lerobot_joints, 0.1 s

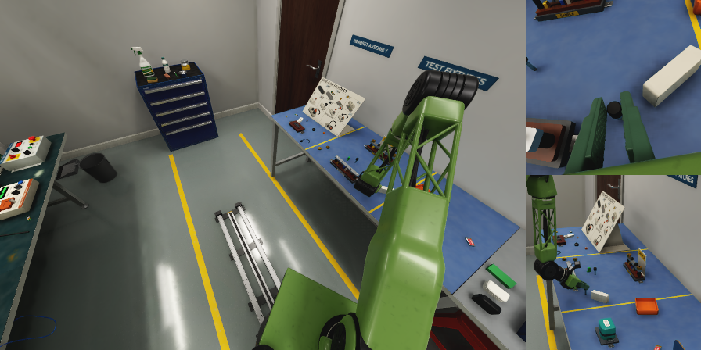R joints -1 61 120 -159 55 1, 901 -54 38, 75 -28 -60, -35 -94 0, 19. Torso joints 816. Base. Camera 9 230 892, 58 29 -76, 45 -89 0
{"j1.pos": -1.1, "j2.pos": 61.5, "j3.pos": 120.4, "j4.pos": -159.1, "j5.pos": 55.1, "j6.pos": 1.0, "grip.pos": 18, "t1.pos": 815.6, "forward.pos": 0.0, "left.pos": 0.0, "turn_left.pos": 0.0}

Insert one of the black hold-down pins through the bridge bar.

{"j1.pos": -1.1, "j2.pos": 61.5, "j3.pos": 120.4, "j4.pos": -159.1, "j5.pos": 55.1, "j6.pos": 1.0, "grip.pos": 0, "t1.pos": 815.6, "forward.pos": 0.0, "left.pos": 0.1, "turn_left.pos": 0.0}
